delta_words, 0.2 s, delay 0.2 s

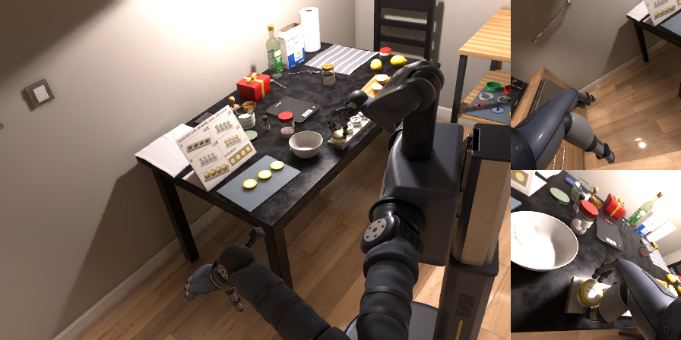R 194 1065 1551, -1 100 1, -49 -1 87, 55, tips 15 12 124, 24 82 125, 6 82 125, -10 42 56, -22 41 51. L -217 846 621, 0 100 0, 85 0 -53, 96, tips 15 12 123, 21 -106 124, 4 -106 125, -13 -107 122, -28 -104 102. Base. Camera 1875, -9 61 78, 99 15 0

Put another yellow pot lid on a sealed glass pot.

R up 33 tipaway 0 open 11t500495500i500506500m500506500r500498506l501498507 L right 0 B500500500
